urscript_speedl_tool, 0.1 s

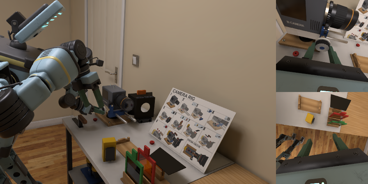R -149 304 812, 33 94 8, 78 -22 -58, 70. L -188 504 1239, 77 41 49, 54 0 -84, 43. Base. Camera 1474, 2 29 96, 100 -6 0

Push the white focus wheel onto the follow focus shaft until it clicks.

speedl(in_tool([0.000, 0.000, 0.000, 0.00, 0.00, 0.00]), a=5) # right
rq_move(94) # right
speedl(in_tool([0.007, 0.000, 0.017, 0.00, 0.00, 0.00]), a=5) # left
rq_move(178) # left
set_base([0.000, 0.000, 0.00])
